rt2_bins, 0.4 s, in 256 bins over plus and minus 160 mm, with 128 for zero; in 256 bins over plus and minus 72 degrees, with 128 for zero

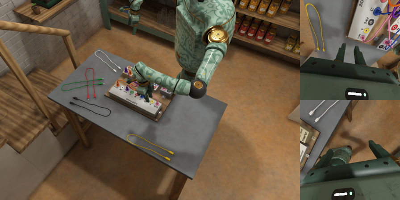R 386 -312 198, 21 -1 -98, -1 -100 1, 110. L 465 304 180, -16 16 -97, -72 -70 0, 27. Base. Camera 706 1003 1195, -19 -55 -81, -94 33 0

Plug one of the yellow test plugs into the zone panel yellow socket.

0 128 128 128 128 128 128 0 134 224 112 149 147 114 186 128 128 128
